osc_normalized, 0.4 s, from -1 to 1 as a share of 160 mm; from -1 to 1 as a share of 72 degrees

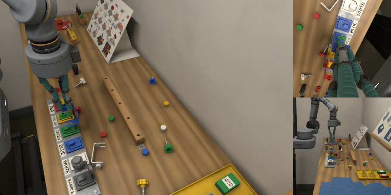R 327 -13 196, 0 1 -100, -49 -87 -1, 16. Base. Camera 318 -529 672, 36 63 -69, 89 -46 4

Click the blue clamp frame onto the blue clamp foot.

[-0.082, -0.101, -0.310, 0.004, -0.002, -0.014, 1.00, 0.000, 0.000, 0.000]
